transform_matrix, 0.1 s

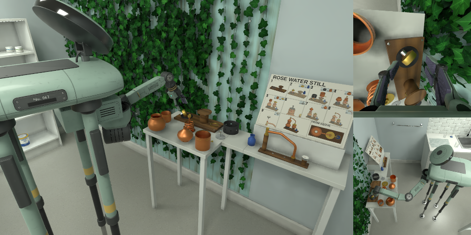R 840 351 110, 44 -6 -90, 88 23 41, 64. Base. Camera -50 -824 724, 52 73 -44, 81 -59 -2
matrix: -0.179 0.882 0.436 0.840 0.971 0.229 -0.064 0.351 -0.156 0.412 -0.897 0.110; gripper: 0.064
base: 0.000 0.000 0.000

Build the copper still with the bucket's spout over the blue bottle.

matrix: -0.290 0.854 0.433 0.838 0.921 0.371 -0.115 0.353 -0.259 0.365 -0.894 0.110
